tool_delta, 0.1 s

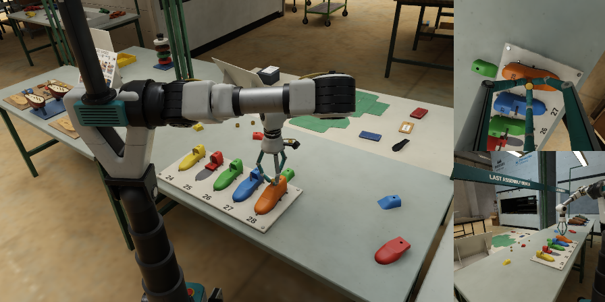R 94 857 1027, 0 100 -1, -76 0 -65, 15, tips 0 -13 198, 11 7 199, -13 8 199. Base. Camera 954, -5 57 82, 100 10 0

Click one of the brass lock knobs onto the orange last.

R500499506501500500485t500513496i482490493m519488492 B500500500
